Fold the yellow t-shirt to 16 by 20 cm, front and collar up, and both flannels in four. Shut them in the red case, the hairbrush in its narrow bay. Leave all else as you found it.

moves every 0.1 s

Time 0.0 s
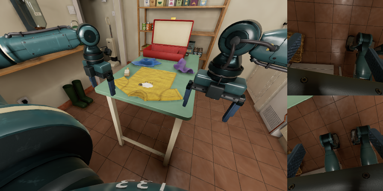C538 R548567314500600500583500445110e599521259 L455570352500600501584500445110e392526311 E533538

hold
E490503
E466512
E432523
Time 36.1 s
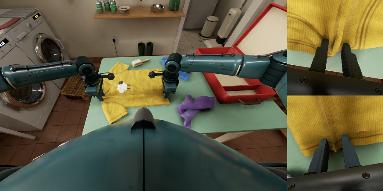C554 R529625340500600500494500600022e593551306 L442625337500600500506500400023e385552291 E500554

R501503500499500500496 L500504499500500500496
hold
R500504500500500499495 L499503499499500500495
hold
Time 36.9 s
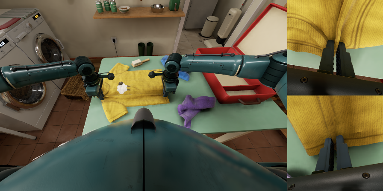C554 R529625340500600500494500600007e593551306 L442625337501600500506500400006e385552291 E500554

R501504500499500500497 L500504499500500501497
R501503500
hold
hold
R501504500 L499503499
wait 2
L499503500499500500500
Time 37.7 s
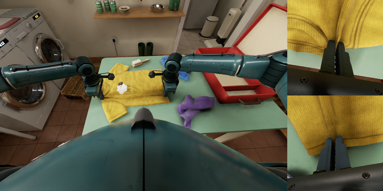C554 R529625340500600500494500600004e593551306 L442625337500600501506501400004e385552291 E500554

hold
hold
R501500500 L499499499
R501496499 L499495498
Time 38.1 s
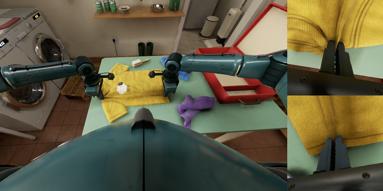C554 R529625340500600499494501600004e593550306 L442624337500600500506500400004e385551291 E500554

R501491499 L499491498
R500486498 L500488498
R500484497 L500485497
R501482497 L500482497499500500500
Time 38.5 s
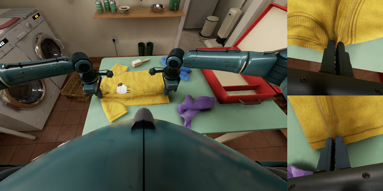C555 R529619339500600499494501600004e594548305 L441619335500600500506500400003e384550290 E500554

R501479496 L499479496
R500478495 L500478494
R500477493 L500477492
R501476492 L500477491
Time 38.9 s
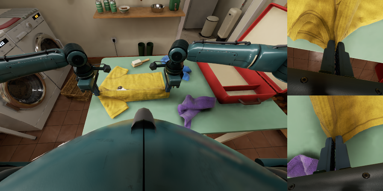C555 R530609336500600500494500600004e596544305 L441609333500600500506500400003e382546289 E500554

R501477490 L501478490
R500478490 L501479490
R500481490e504488498 L500480490
R500482490 L500482490
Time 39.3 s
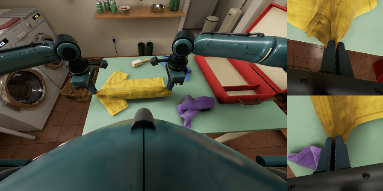C555 R530601332500600500494500600004e599540304 L442600328500600500505500400003e380543286 E500554

R501486491 L501486491
R501488492 L501488492
R501490493 L500490493
R500492494 L500492494
